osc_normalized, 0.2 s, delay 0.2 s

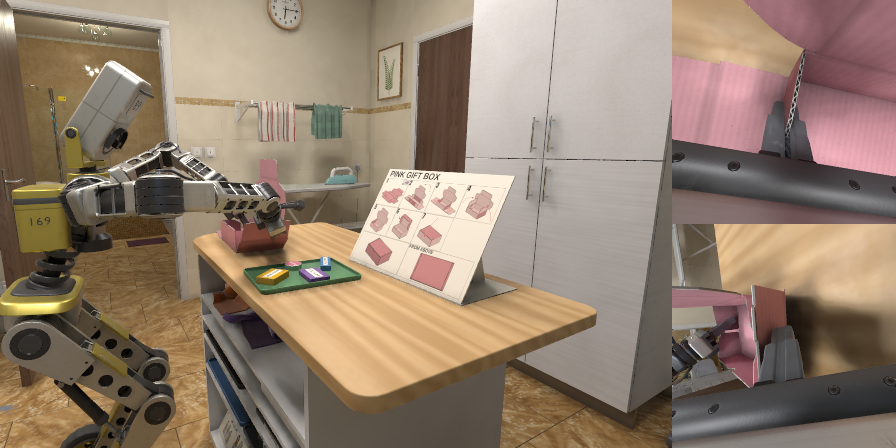R 520 -178 82, 34 74 -58, 17 -66 -73, 0. L 527 154 28, 53 0 -85, 0 -100 0, 2. Base. Camera 167 -1319 319, 43 88 -18, 90 -44 0

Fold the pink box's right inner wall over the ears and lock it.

[-0.011, 0.160, 0.009, -0.012, 0.001, -0.006, 0.41, 0.000, 0.000, 0.000, 0.000, 0.000, 0.000, 1.00, 0.000, 0.000, 0.000]
